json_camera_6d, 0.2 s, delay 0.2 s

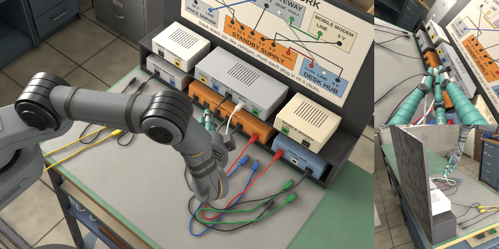R 57 -19 1366, 1 -54 84, 5 -84 -54, 16. Base. Camera 1257, 4 -60 -80
{"arm": {"position": [0.057, -0.019, 1.366], "rotation": [-0.999, -0.044, -0.015, 0.046, -0.843, -0.536], "gripper": 0.016}, "base": [0.000, 0.000, 0.000]}

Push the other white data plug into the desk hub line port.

{"arm": {"position": [0.057, -0.019, 1.366], "rotation": [-0.999, -0.044, -0.015, 0.045, -0.843, -0.536], "gripper": 0.000}, "base": [0.000, -0.008, 0.000]}
